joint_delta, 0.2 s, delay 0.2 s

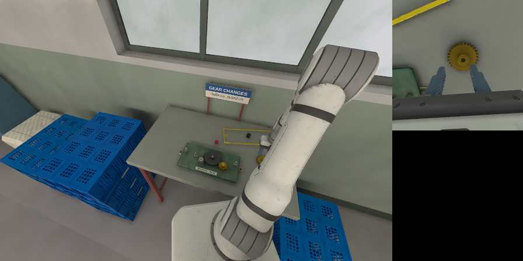R joints 41 32 122 1 27 -17, 393 -288 75, 0 1 -100, -42 -91 -1, 44. Torso joints 573. Base. Camera 2 140 753, 67 -8 -74, -11 -99 0

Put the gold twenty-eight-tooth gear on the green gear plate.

R510530489487477504500 B500500500
